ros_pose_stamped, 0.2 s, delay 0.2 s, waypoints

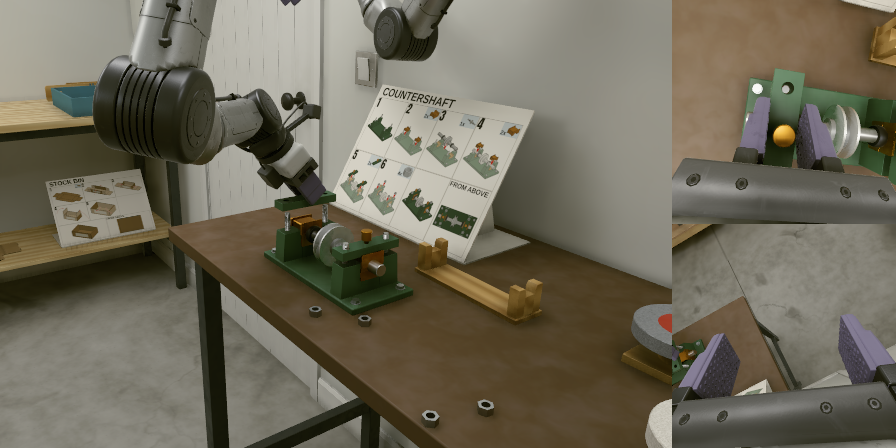R 593 -162 454, 25 72 -64, 94 -34 -1, 94. L 196 40 130, 0 -62 -78, -100 0 0, 27. Base. Camera -651 594 437, 76 -55 -34, -58 -81 2
right_pose: {position: {x: 0.5927, y: -0.1620, z: 0.4544}, orientation: {x: -0.743, y: -0.520, z: -0.343, w: 0.247}}
right_gripper: {position: 0.0940}
left_pose: {position: {x: 0.1960, y: 0.0403, z: 0.1301}, orientation: {x: 0.669, y: -0.667, z: 0.231, w: 0.233}}
left_gripper: {position: 0.0275}
base: {forward: 0.0000, left: 0.0000, turn_left: 0.000}

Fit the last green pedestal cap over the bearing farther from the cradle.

right_pose: {position: {x: 0.5928, y: -0.1620, z: 0.4546}, orientation: {x: -0.743, y: -0.520, z: -0.343, w: 0.247}}
left_pose: {position: {x: 0.1950, y: 0.0391, z: 0.1242}, orientation: {x: 0.669, y: -0.667, z: 0.232, w: 0.231}}
left_gripper: {position: 0.0008}
base: {forward: -0.0002, left: -0.0001, turn_left: 0.000}
